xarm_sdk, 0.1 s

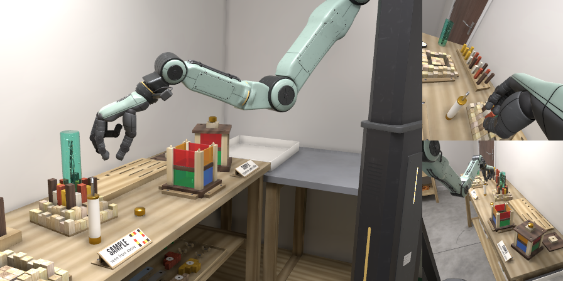R 289 711 187, 7 10 -99, 52 84 12, 16, tips 20 39 149, 31 73 150, 8 74 150, -13 49 79. Base. Camera -707 1273 467, 73 -65 -21, -67 -74 1
arm.set_servo_cartesian([288.9, 711.5, 187.5, 172.9, 0.6, 148.0])
arm.set_gripper_position(116)
arm.move_thumb(19.6, 38.8, 149.0)
arm.move_index(31.2, 73.2, 150.3)
arm.move_middle(8.3, 74.1, 149.5)
arm.move_ring(-13.3, 48.6, 79.4)
base.move(0.0, 0.0, 0.0)

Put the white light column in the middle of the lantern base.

arm.set_servo_cartesian([267.1, 756.9, 179.3, 172.0, -0.1, 152.5])
arm.set_gripper_position(117)
arm.move_thumb(19.8, 38.8, 149.0)
arm.move_middle(8.3, 74.0, 149.6)
arm.move_ring(-13.3, 48.0, 78.9)
